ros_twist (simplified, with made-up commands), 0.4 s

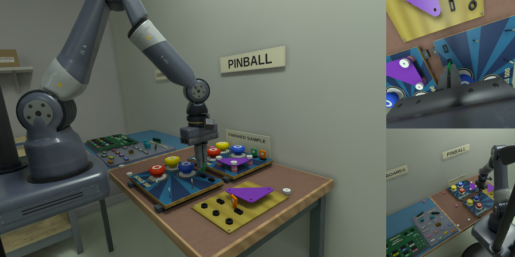R 419 -179 57, -1 0 -100, -100 0 1, 4. Base. Camera 12 -725 312, 56 80 -21, 80 -59 -9

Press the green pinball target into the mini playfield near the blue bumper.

twist: {linear: {x: 0.001, y: -0.002, z: -0.023}, angular: {x: 0.00, y: -0.02, z: -0.02}}
gripper: {position: 0.000}
cmd_vel: {linear: {x: 0.000, y: 0.000}, angular: {z: 0.000}}
